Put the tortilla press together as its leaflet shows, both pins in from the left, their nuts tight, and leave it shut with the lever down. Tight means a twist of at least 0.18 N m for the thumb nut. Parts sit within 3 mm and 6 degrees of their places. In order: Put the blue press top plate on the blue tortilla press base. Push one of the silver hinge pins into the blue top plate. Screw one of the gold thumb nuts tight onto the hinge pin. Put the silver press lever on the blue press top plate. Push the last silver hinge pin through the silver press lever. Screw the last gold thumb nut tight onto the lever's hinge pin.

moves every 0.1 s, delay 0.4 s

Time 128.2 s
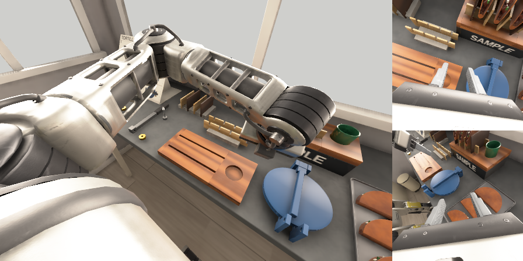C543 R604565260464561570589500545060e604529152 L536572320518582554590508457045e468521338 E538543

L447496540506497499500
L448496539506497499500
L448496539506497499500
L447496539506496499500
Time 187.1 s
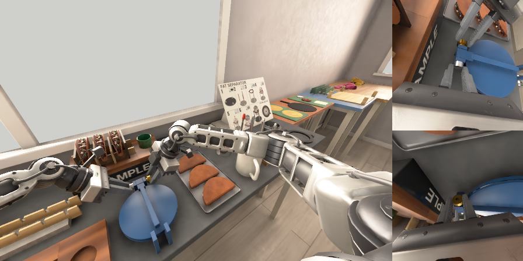C530 R458602340450586489554522419024e557561328 L443604330561571536555495417021e391550243 E468530

R502503501521500512500 L500500499481500487500
R502503502526500516500 L501500498475500483500
R502502502523500515500 L502500499478500484500
R502502501515500510500 L503500500486500490489
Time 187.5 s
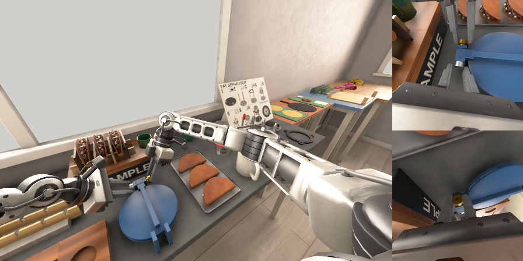C530 R458602339463588469556494417024e545559329 L443603330550569552554522419026e387545239 E468530

R502503501497500497500 L501501501503500502500
R502503501480500485500 L499501502519500514500
R502503501472500480500 L497501503528500519500
R502503501474500481500 L497500503527500518505
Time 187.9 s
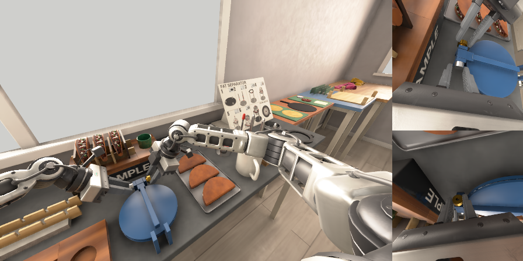C530 R458602339445583497553531421024e559561327 L443603330565570531555486418026e392550244 E468530

R502503501489500491500 L498499502512500508500e495488494
R502503501507500503500 L500499500494500496500
R502503501520500513500 L501500499481500487500
R502503502526500517500 L500501498475500483500
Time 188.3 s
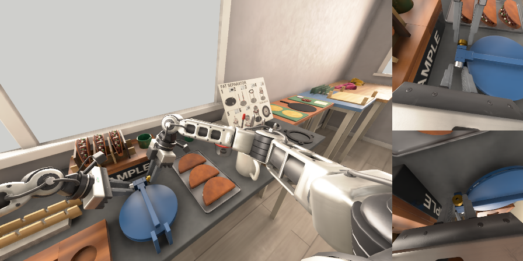C530 R458602340465587466556490418024e543559330 L443604331548569554554526420025e387545238 E468530

R502502502524500515500 L502500499477501484500
R502502501515500509500 L503499500485501490489
R502503501497500497500 L501501501503500502500
R502503501480500485500 L498502503520499514500
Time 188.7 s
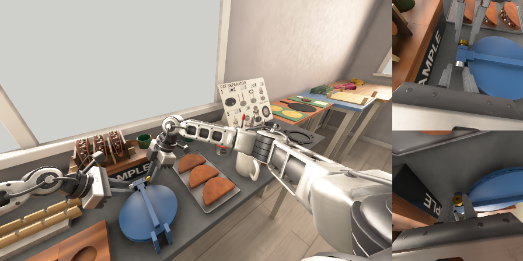C530 R458603340452587486555517418024e554560328 L443604330558571539556500417026e390548241 E468530

R502503501471499479500 L497501504529499519500
R502503501472500480500 L497500503528500519500e488479486
R502503501483500488500 L498499503518501512500
R502503501494500495500 L499499502
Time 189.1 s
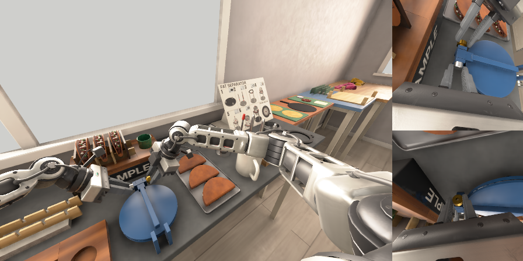C530 R458602340453587485555515418024e553560329 L443604330558571540555501417020e390548242 E468530

hold
hold
R502503501507500503500 L499500502494499496514
R502503501514500508500 L499500501487499492506
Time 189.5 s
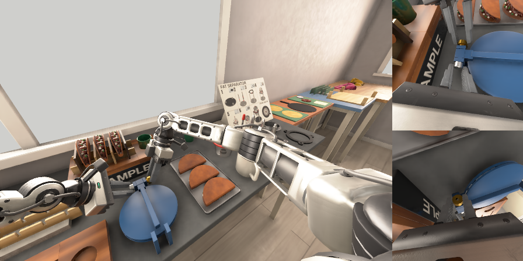C530 R458603339469586460555482418024e540558330 L443604330546567558552532421020e387543238 E468530

R502503502522500513500 L501502498480500487500
R501503502527500516500 L501500498476500483500
R501502502524500515500 L501500499478500484500
R502502502515500510500 L502500500485501490488
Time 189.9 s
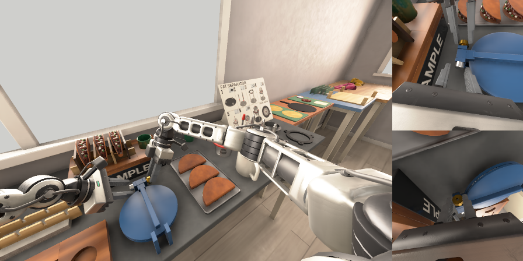C530 R458603339463588469556494417024e545559329 L443604330550569552554522419027e388545239 E468530

R502503502496500497500 L501501501503500502500
R502503501480499485500 L499501504520499514500
R502503501472499480500 L498500504528499519500e485482483
R502503500473500481500 L498499504527500518505e489479488
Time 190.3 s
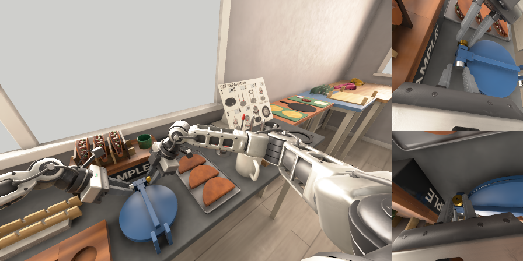C530 R458603340445584497552532421024e559561327 L443604330565570530554485417021e392550244 E468530

R502503500489501491500 L499498503513501508500e496490496
R502503501507501503500 L501499500494501496500
R502503502521500513500 L501500499481500487500
R502503502526500517500 L501500498475500483500
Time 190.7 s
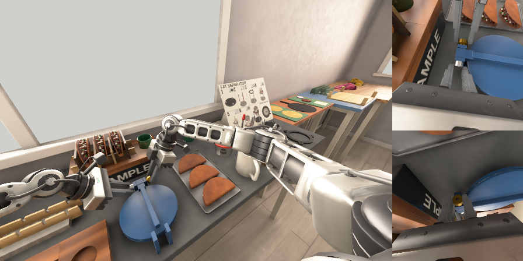C530 R458602340463588469556495418024e548559329 L443604330550570551555520419020e388546240 E468530

R502502502523500515500 L501500499478500484500
R502502501515500509500 L502499500486500489489
R502503501497499497500 L501501501503500502500
R502503501480499485500 L498501503520499514500
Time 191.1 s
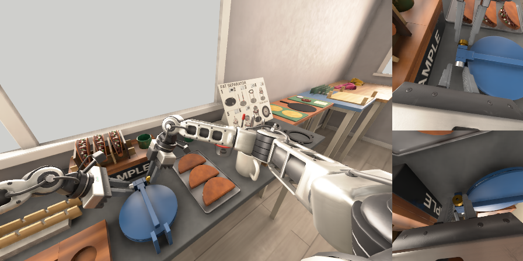C530 R458602340452587486554517418024e554560329 L443604330558571539555500417025e390547242 E468530

R502503501472500479500 L498501504528499520500
R502503501473501481500 L498499504527500518505e490477490
R502503501489501492500 L499498502512500507500e496489496
R502503501507500504500 L500499500494500496500
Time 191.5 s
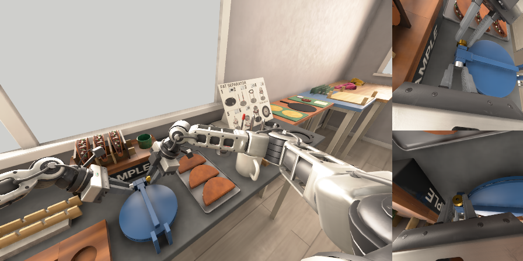C530 R458602340453587484556515418024e553560329 L443604330558571540555501417020e390547242 E468530

R502503502521500512500 L500501499481500487500
R502503502526500516500 L500501498475501483500
R502502502524500515500 L501499499478500484500
R502502501515500509500 L502499500486500490489
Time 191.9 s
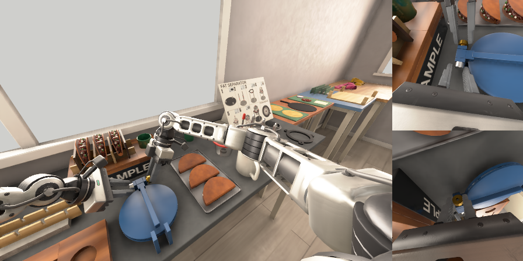C530 R458602339463588469556494417024e545558330 L443604331550569552554522419026e388543239 E468530

R502503501497500497500 L501501501503500503500
R502503501480499486500 L498501503520499514500
R502503501471499480500 L498501504528499519500
R502503501473500481500 L498500504527500518506e490478489
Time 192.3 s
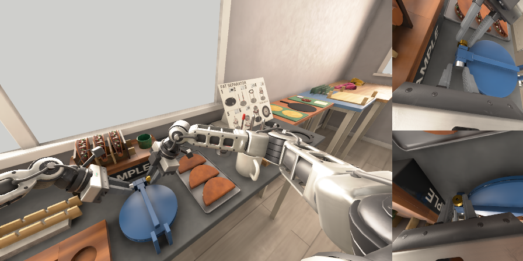C530 R458602340445584497552531421024e559560328 L443604330565570530554485417021e392549245 E468530

R502503501489501491500 L499499503512500508500e496487496
R502503501507501503500 L501499500494501496500
R502503502521501512500 L501500498481500487500
R502503502527500516500 L500500498475500483500
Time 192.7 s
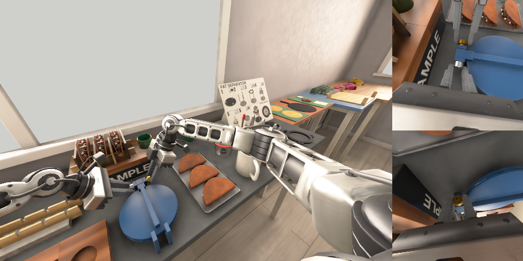C530 R458602340465587465556490418024e544558330 L443604331548569555554526420027e388542239 E468530

R502502502524500515500 L501500499477501484500
R502502501515500510500 L503500500486501489488
R502503501497499497500 L501501501503500502500
R502503501479499485500 L498501503520499514500
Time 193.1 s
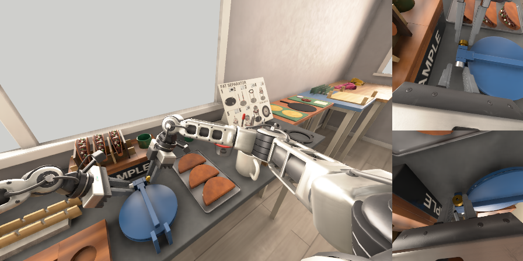C530 R458602340452587487555517418024e554559329 L443603330558571539556500417026e390546242 E468530

R502503501471500479500 L497501504528499520500e485478483
R502503501473500481500 L497500504527499518506
R502503501489500492500 L498499502512500508500
R502503501507501504500 L501500500494501496500
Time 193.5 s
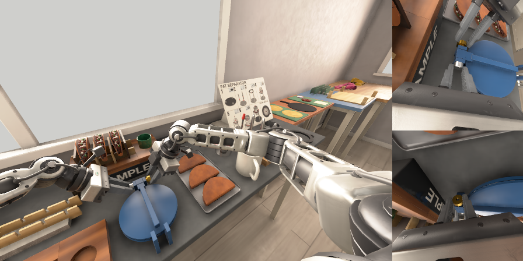C530 R458602340453587484555515418024e553559329 L443603330558571539555501417020e390547242 E468530

R502503502521501512500 L501500499481500487500
R502503502527500516500 L501500498475500483500
R502502502524500515500e536502494 L501500499478500484500
R502502501515500510500 L502500500486500490488
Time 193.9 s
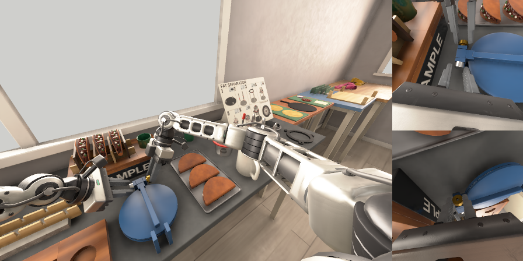C530 R458602339463587469556494417024e546558330 L443603331550569552554522419026e388542240 E468530

R502503502497500497500 L501500501503500502500
R502503501480499485500 L499501503520500514500
R502503501471500479500 L497501504528500519500
R502503501472500480500 L497500504528500519500
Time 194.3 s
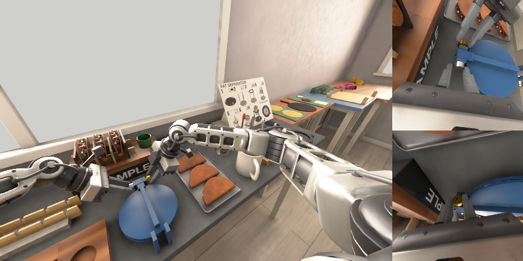C530 R458602339446584496553530420024e558559328 L443603330564570532555487418026e391547244 E468530

R502502501483500488500 L498498503518500512500
R502502501494501495500 L499498502507500504500
hold
hold
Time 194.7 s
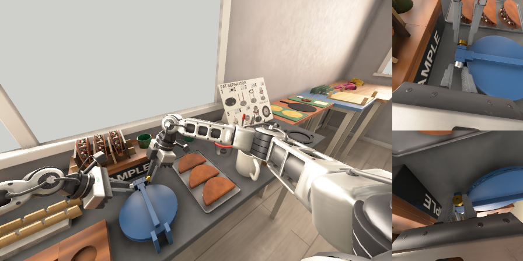C530 R458602340463588469556495417024e548558330 L443604331551570551554520418020e388544241 E468530

R502503501507500503500 L499499502495499496514
R502503501514500508500 L499499501488499491506
R502503502522500514500 L501501498480500486500
R502503502526500517500 L501500498476500483500
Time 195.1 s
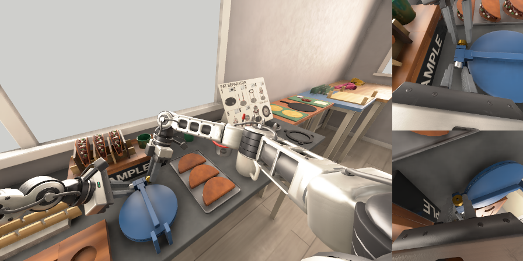C530 R458602339469586460555482418024e541557330 L443604330546568557552532421020e387540239 E468530

R502502502523500515500 L501500499478500485500
R502502502515500509500 L502500500486500490488
R502503502497500497500 L501500501503500502500
R502503502480499485500 L499500504520500514500e488486486
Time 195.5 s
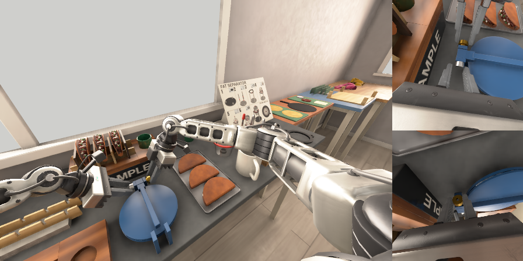C530 R458602340452587486554517418024e554558329 L443603330559571539556500417026e390546242 E468530

R502503501472499479500 L498500504528499520500e486480484
R502503500474500481500 L498499504527499518505e490476489
R502503501489501492500 L499499503513500507500e496490495
R502503501507501503500 L500499501495501496500
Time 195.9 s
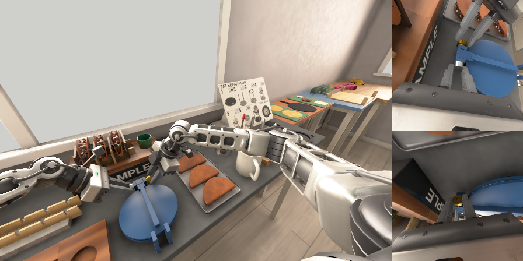C530 R458602340450586489554521419024e558559328 L443603330561571536555495417020e392548244 E468530

R502503502521501512500 L500500499481500487500
R502503502526500516500 L500500498475500483500
R502502502523499515500 L501500499478500484500
R502502502515499510500 L502499500486500490489
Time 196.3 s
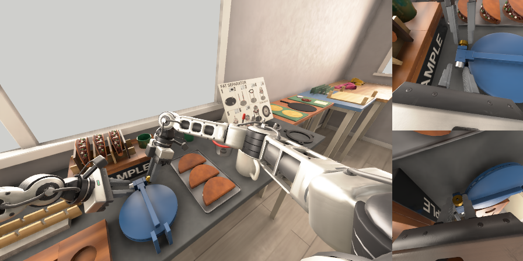C530 R458603339463588469556494417024e545557330 L443604331550569552554522419026e388542240 E468530

R502503502497500497500 L501500501503500502500
R502503501480500485500 L499501502520500514500
R502503501472500479500 L497501504528499519500
R502503501473500481500 L498500504527500518506e491476491
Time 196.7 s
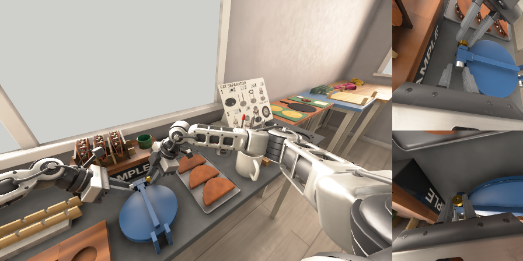C530 R458603340445584497553531421024e559559328 L443604330564570531555486418025e392548245 E468530

R502503501489500492500 L499499503512500507500
R502503501507501504500 L501500500494501496500
R502503502521501512500 L500500499481500487500
R502503502526500516500 L500500498475500483500
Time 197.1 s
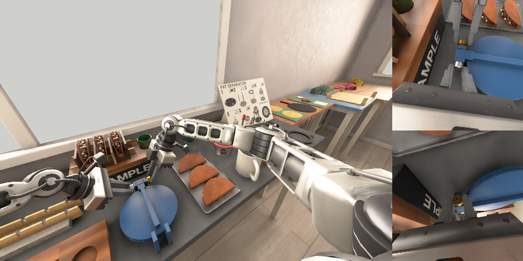C530 R458603340466587466556490418024e544557330 L443604331548568555554526420027e388541240 E468530

R502502502523500515500 L501500499477500484500
R502502502515500509500 L502499500485500490488
R502503502497500497500 L501500501503500502500
R502503502480500486500 L499502502520500514500
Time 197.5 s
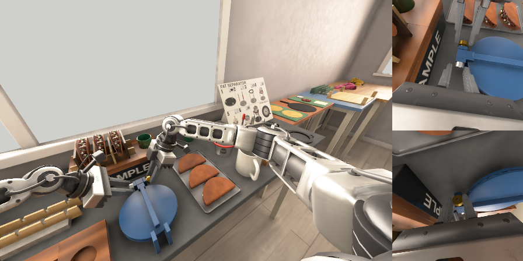C530 R458602340452587486555517418024e554558329 L443604330559571539556500417026e390545242 E468530

R502503501472500480500 L497501504528499520500
R502503501474500481500 L497500504527500518506e491476490
R502503501489500491500 L498499503512500507500
R502503501507500503500 L499500501494500496500
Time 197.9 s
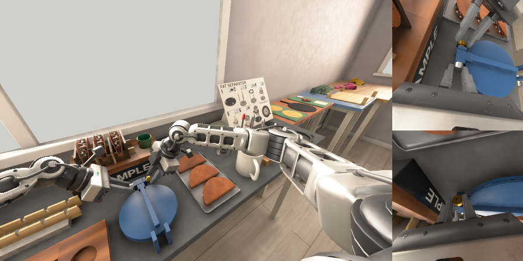C530 R458602340453587484555515418024e553558330 L443603330558571540555501417020e390545243 E468530

R502503502521501513500 L500501499481500488500
R502503502526500517500 L500500499475500483500
R502502502523500515500 L501499499478500484500
R502502502515499509500 L502499500486500489488
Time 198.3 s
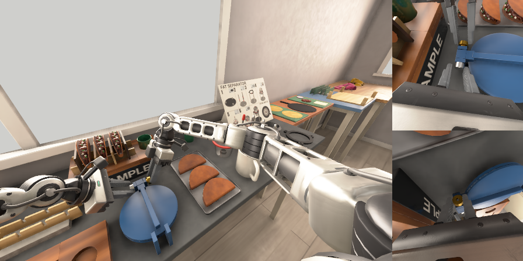C530 R458603339464588469556494417024e545557330 L443604331550569552554522419027e388542240 E468530

R502503502497499496500 L501501501503500502500
R503503501480500485500 L500502502520500514500
R502503501472500480500 L498501504528499519500
R502503501473500481500 L498500504527500518506
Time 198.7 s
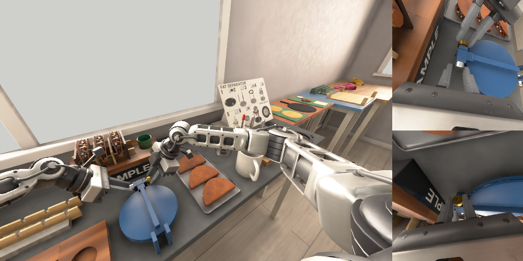C530 R458603340445583497553531421024e559558328 L443604330565570531555486418025e392548245 E468530

R502503501489500491500 L498499503512500508500
R502503502507501503500 L499500502495500496500
R502503502521501513500 L501501499481500487500
R502503502526500517500 L501500499475501483500
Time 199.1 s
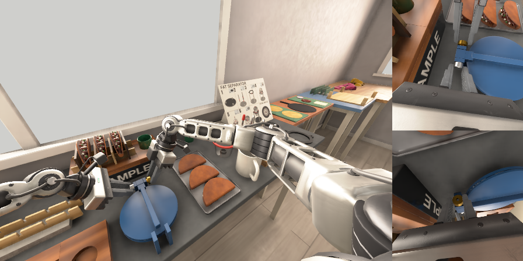C530 R458603340465587466556490418024e544557330 L443604331548569554554525420020e388541240 E468530

R502502502523500515500 L501499499478501484500
R502502502515500509500e523500497 L502499500486500490488
R503503502497500497500 L501501501503500503500e498495499
R503503502480500485500 L499501502519500514500
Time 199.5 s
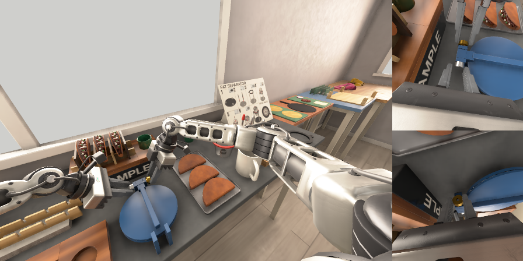C530 R458603340452587486555517418024e554558329 L443604330559571539555500417026e390546243 E468530

R502503501472500479500 L497501504528499519500
R502503501473500480500 L497499504528499518500
R502502501483500488500 L498498503518500511500
R502502501494500495500 L499498503507501504500
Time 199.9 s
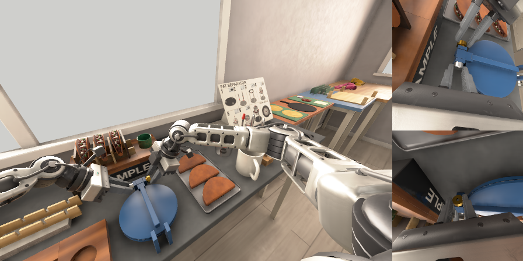C530 R458602340453587484555515418024e554556330 L443603330558571539555501416020e390545243 E468530

L499498502502500501500
hold
hold
R502503501507500503500 L499499502495499496514
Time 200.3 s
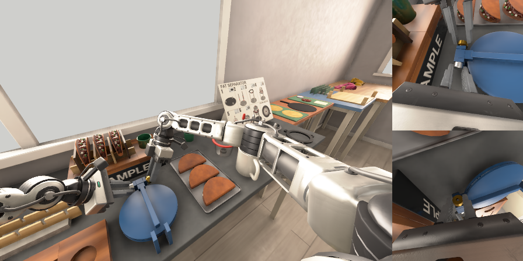C530 R458602339469586461555483418024e541555331 L443603330547567557552532421020e388538240 E468530

R502503502514500508500 L499499502488499492506
R502503502521500513500 L499500501481499487500
R502503502526500517500 L501501499476500483500
R502502502524500515500 L501500499478500484500
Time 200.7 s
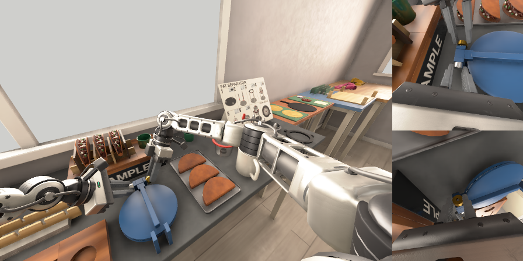C530 R458602339467587464555487418024e543555331 L443603330548568555553528420026e388539240 E468530

R502502502515500509500 L502500500486500490488
R502503502497500497500 L500500501503500502500
R502503501480500486500 L498501504520499514500e488487486
R502503501471500480500 L498501505528499519500e487478486
